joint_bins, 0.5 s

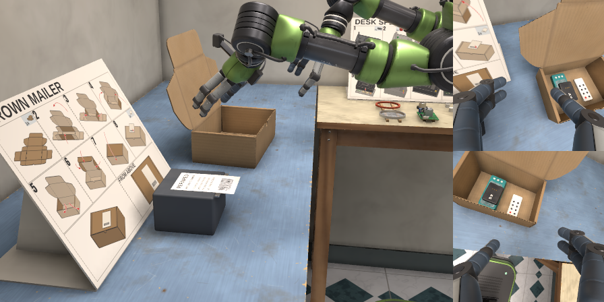R joints -17 -13 124 26 -89 78, 452 -91 971, 53 -8 -84, 32 -90 29, 92, tips 0 -55 145, 12 54 147, -12 54 146. L joints 12 4 100 55 -92 53, 594 185 974, 61 -23 -76, -32 -95 2, 70, tips 0 44 146, 12 -43 147, -12 -43 147. Torso joints 722. Base. Camera 280 1172 1252, 26 -90 -35, -96 -28 -1

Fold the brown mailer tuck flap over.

118 169 104 98 94 80 188 128 128 128 128 128 128 128 128 128 130 134 121 130 124 120 142 128 128 128 128 128 128 128 128 128 128 128 128 128
